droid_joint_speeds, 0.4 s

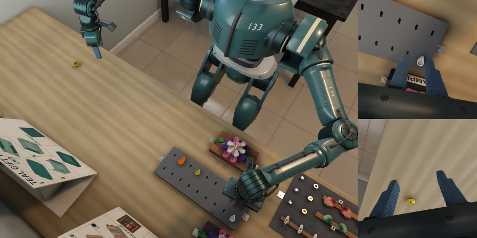R joints 102 91 -98 106 -90 93 -115, 360 -480 158, 1 0 -100, 77 64 1, 62. L joints 78 46 -76 77 81 -93 37, 545 304 107, -1 0 -100, -12 99 0, 25. Torso joints 370. Base. Camera 806 255 962, -40 -29 -87, -59 81 1

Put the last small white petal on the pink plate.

[0.00, 0.00, 0.00, 0.00, 0.00, 0.00, 0.00, 0.44, -0.05, -0.26, -0.02, -0.66, -0.08, 0.16, -0.62, 0.77, 0.000, 0.000, 0.000, 0.000]
